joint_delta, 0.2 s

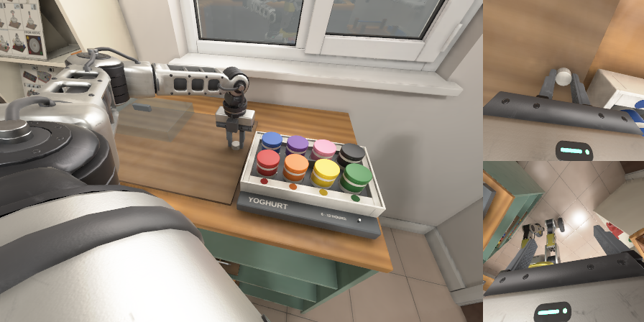R joints 150 70 -120 122 -60 102 -129, 310 -290 285, 0 0 -100, 0 -100 0, 110. L joints 76 72 -89 90 -94 78 51, 430 426 28, -1 0 -100, 53 -85 0, 29. Torso joints 390. Base. Head 46 45. Camera 97 58 445, 49 50 -71, 72 -70 0

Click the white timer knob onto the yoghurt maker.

R500500500500500500500500 L511504507506503518501488 B500500500
